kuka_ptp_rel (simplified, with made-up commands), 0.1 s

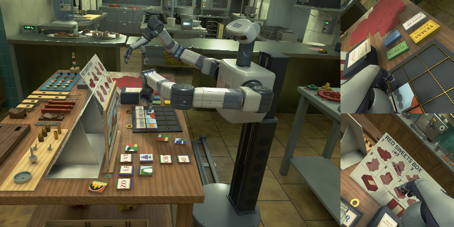R joints 97 62 -59 104 -102 97 -142, 535 -324 279, 0 0 -100, 100 0 0, 96, tips 15 -12 123, 21 106 124, 4 106 125, -13 107 122, -28 104 102. L joints 92 -4 -93 74 101 -60 -18, 475 -203 43, 0 14 -99, 6 99 14, 40, tips 15 -9 125, 15 -85 126, 7 -44 74, -10 -41 64, -21 -39 58. Torso joints 604. Base. Camera 718 1161 667, -24 -87 -43, -97 23 6

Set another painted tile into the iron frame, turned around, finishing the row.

L: PTP_REL {A1 1.65, A2 2.52, A3 -0.91, A4 3.78, A5 -2.18, A6 1.22, A7 7.98}
